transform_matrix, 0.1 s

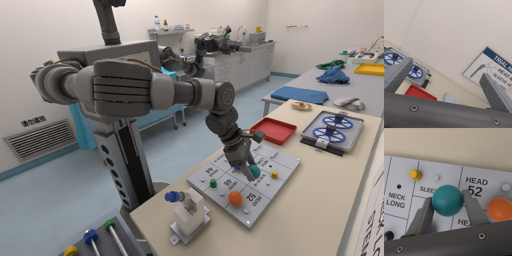R 655 -54 66, 47 11 -87, 12 -99 -6, 46. L 451 455 376, 98 -20 -7, -16 -92 35, 110. Base. Camera 734 -503 489, -48 72 -50, 85 52 -7
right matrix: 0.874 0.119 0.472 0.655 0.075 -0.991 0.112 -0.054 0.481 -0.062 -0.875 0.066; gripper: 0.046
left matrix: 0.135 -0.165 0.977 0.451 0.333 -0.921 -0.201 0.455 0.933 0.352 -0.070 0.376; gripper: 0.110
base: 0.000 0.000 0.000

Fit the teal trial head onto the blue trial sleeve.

right matrix: 0.888 -0.003 0.459 0.637 -0.079 -0.986 0.146 -0.093 0.452 -0.166 -0.876 0.095; gripper: 0.036
left matrix: 0.135 -0.164 0.977 0.451 0.331 -0.922 -0.200 0.453 0.934 0.351 -0.070 0.376
